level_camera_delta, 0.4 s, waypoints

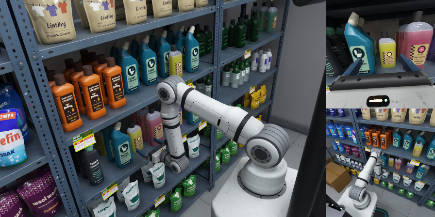R -133 798 1048, -72 1 70, 70 0 72, 110. Base. Camera 921, -3 49 87, 100 6 0

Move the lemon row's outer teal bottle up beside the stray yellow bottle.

R433499452500500500500 B500500500
